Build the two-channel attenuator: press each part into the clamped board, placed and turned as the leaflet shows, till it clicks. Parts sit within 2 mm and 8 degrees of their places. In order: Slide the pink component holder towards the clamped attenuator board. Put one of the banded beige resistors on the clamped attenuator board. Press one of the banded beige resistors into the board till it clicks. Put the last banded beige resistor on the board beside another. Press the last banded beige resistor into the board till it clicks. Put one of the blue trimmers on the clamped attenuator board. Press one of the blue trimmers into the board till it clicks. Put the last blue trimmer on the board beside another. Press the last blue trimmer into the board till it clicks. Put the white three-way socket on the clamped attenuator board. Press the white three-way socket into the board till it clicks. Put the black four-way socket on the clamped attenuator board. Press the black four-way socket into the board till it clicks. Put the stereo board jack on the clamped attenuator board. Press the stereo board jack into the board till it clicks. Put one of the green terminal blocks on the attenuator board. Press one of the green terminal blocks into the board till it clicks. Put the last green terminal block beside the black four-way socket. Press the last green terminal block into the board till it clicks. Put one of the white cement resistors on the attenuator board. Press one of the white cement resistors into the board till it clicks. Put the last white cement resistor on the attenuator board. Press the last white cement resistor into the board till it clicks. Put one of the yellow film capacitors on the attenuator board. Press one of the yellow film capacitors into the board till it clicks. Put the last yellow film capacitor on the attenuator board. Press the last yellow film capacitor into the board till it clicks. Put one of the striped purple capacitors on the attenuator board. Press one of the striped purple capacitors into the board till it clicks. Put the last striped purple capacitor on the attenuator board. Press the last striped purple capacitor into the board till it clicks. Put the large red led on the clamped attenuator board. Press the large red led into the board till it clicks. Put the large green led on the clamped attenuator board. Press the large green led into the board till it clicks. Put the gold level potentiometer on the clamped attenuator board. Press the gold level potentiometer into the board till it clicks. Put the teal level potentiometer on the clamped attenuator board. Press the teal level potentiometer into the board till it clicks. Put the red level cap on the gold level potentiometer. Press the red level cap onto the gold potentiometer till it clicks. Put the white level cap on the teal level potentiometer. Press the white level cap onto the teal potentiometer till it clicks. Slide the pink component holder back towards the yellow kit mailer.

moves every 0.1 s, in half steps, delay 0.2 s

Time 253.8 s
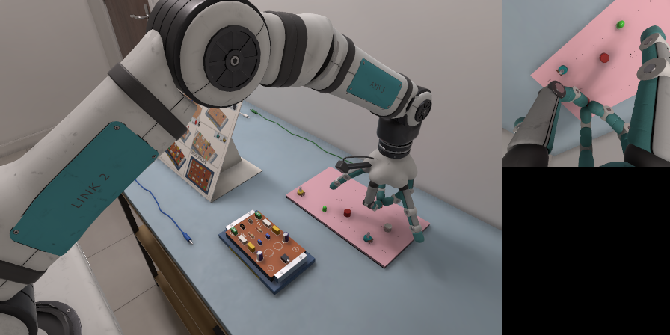C538 R557631377501600500579500562004t500490633i606465634m507508634r494508633l392465633e482519328

R392498455
R387498452501498503500
R391500452
R401504456
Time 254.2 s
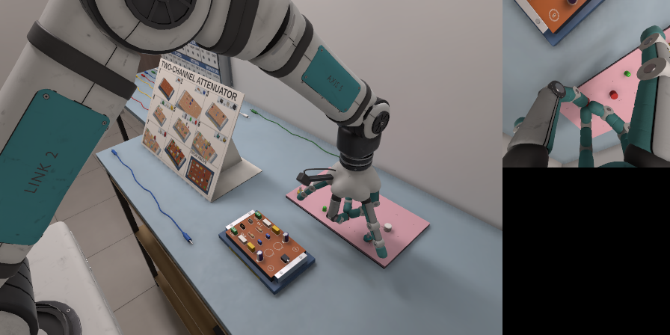C538 R534631368501600500578499562004t500490633i606465634m507508634r494508633l392465633e469504322

R416508465
R434512470
R452516479
R469520486
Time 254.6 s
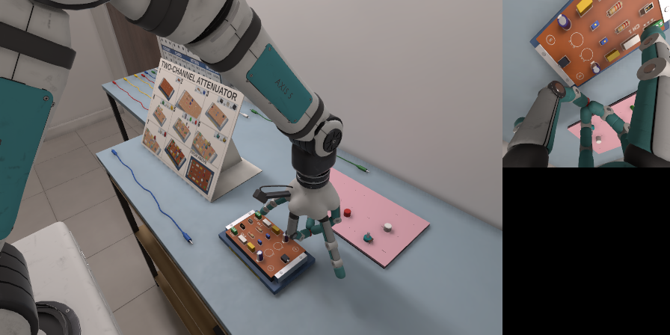C538 R515633360500600501578500562004t500490633i606465634m507508634r494508633l392465633e460496318

R484520491
R494518494
hold
R501502498
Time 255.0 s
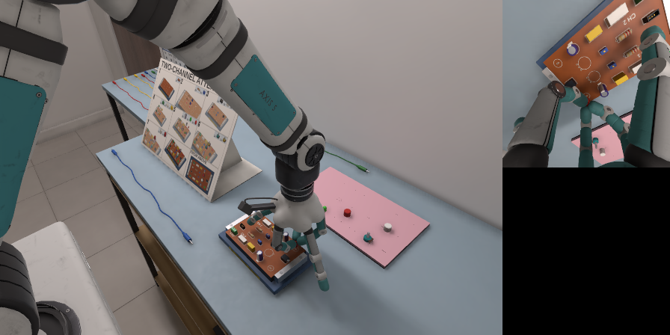C538 R511638358500600500578500562004t500490633i606465634m507508634r494508633l392465633e460496319

hold
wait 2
R499500497
R499502497
R499502497
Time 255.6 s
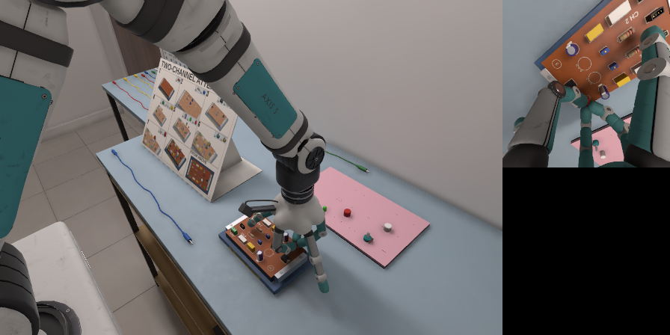C538 R511638358500600500578500562004t500490633i606465634m507508634r494508633l392465633e460496319

R501502498
R501502498
hold
hold
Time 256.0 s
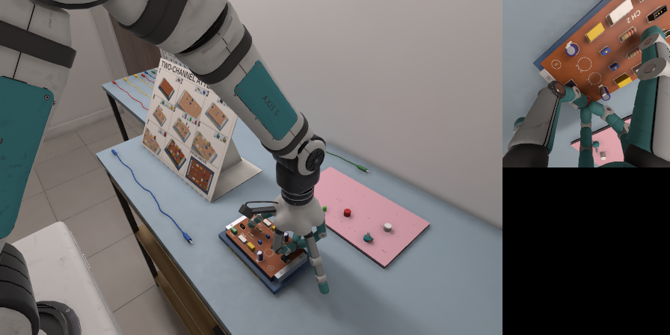C538 R511639358499600500578500562004t500490633i606465634m507508634r494508633l392465633e461497319

Rr501499499
Rt500501500m499500500r500499500
Rt500499500m500501500r500501500
Rm501501500
Rt500498500r499501500
Rt500498500i501500499m501501500r499502500l499500500
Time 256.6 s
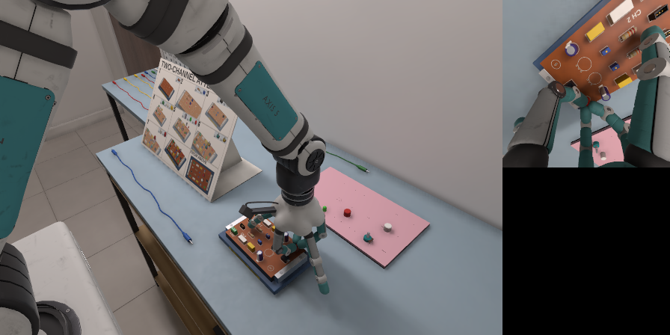C538 R511639358500600500578500562006t500490633i606465634m507509634r493508633l392465633e461497319

Rt500496499i503499497m501503499r498503499l498499498
Ri505498496l497499497
Rl496499496
Ri503499498
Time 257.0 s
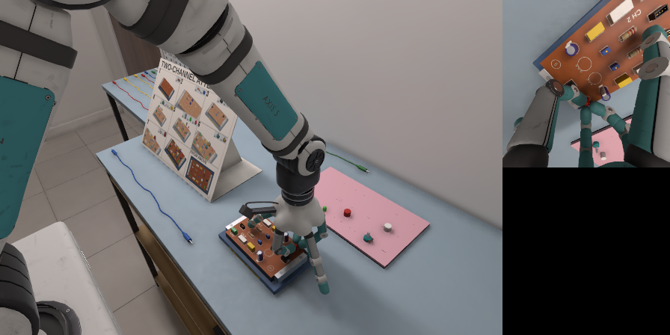C538 R511639358500600500578500562011t500486633i609465632m508511633r492511633l391465633e461497319

Ri502500499
R499494497i501500499
R498490499
R498486499
R499486497i503499497
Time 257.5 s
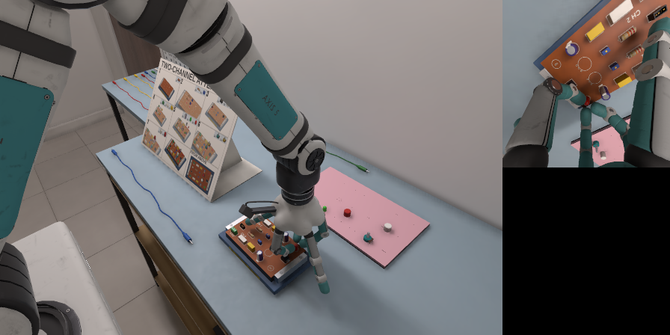C538 R511638358500600500578500562013t500485633i611464631m509512633r491511632l391465633e460496319

R499492497
Ri504499496
Rt500502500i502499498m499498500r501499500
Rt500505500m497496500r503496500
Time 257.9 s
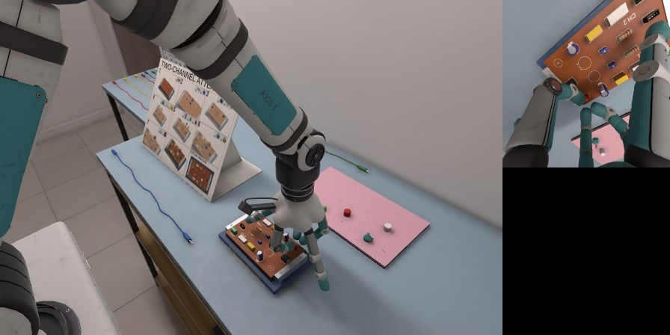C538 R511637359500600500578500562013t500485633i611464631m509512633r491511632l391465633e459496318

hold
Rt500505500m496496500r503496500
Rt500505500m496495500r504496500
Rt500505500m496495501r504496501
Rt500503500
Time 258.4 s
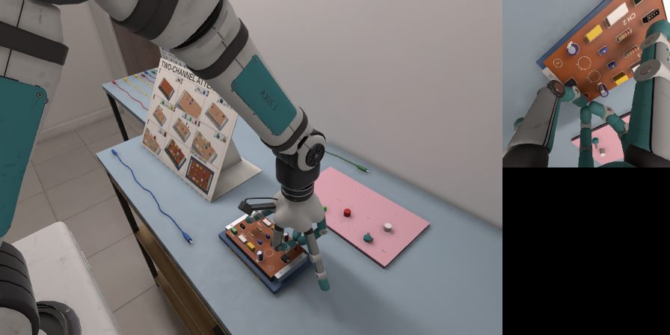C538 R511637359500600500578500562004t500491633i611464631m506508634r493508633l391465633e459496318

Rt500502499i500500499m497498497r503498498l497499497
R499500497t500502498i499500501m496497497r504498496l498499498
R499504497i499501501l499499499
R499508497
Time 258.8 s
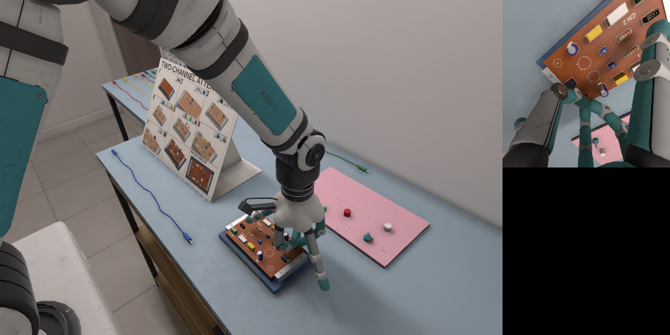C538 R511637359500600500578500562000t500493633i610464631m506505635r494505635l391465633e460496318

R499512497t500502499r503498498l499500499
R499514497i499500501
R498518496i498500502
R498524496
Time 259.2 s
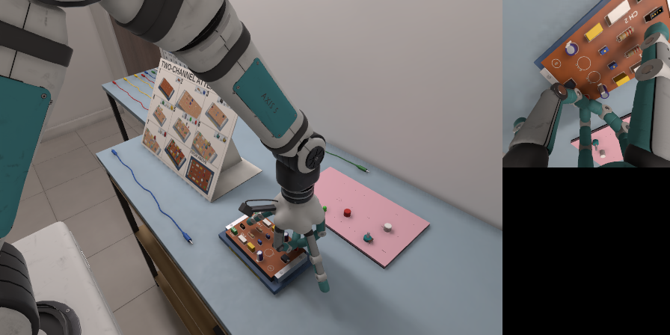C538 R511638359500600500578500562000t500494632i610465632m506505635r494506634l392465633e461497319

Ri499500500r504498498l498499498
Ri501500499
R497510494i501500499
R497498494i499501501
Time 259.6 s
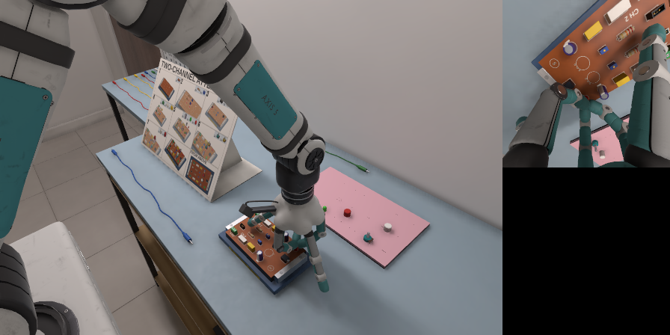C538 R511639359500600501578499562000t500494631i607465634m506506635r493506634l393466635e461497320

R496490495
R498482496l496499497
R499474497t500499499i500499500m497500497r502500497
R499474497t500494500i504498497m501504497r499504498
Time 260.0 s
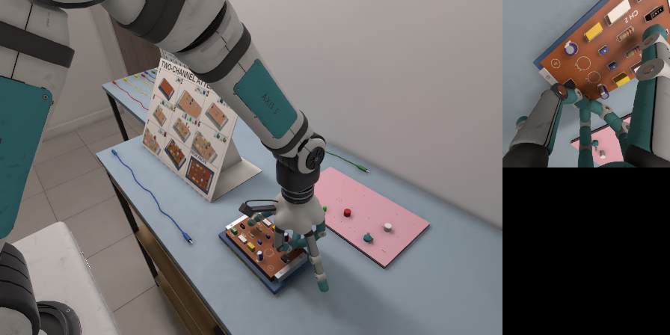C538 R511638359500600500578500562000t500494633i607465634m506505636r494506635l394465635e459496318

R499482497t500491500i505498495m504508499r497507499l496498496
R499488497t500491500i504499496m503507498r497506499
Rt500495500i503499497
Ri502499498
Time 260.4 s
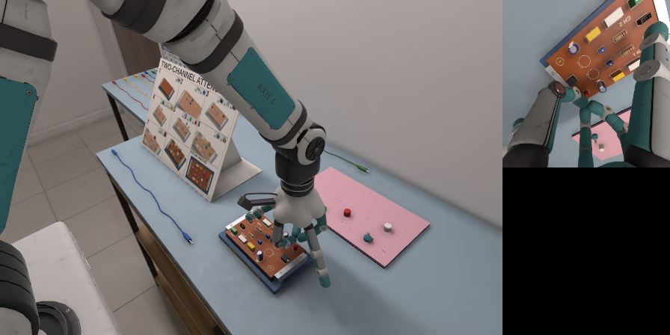C538 R511633358500600500578500562009t500487633i610464632m508510634r492510633l389464631e457494317

Rr500501500
Ri504499496
R502498501
R509498512
R518498525
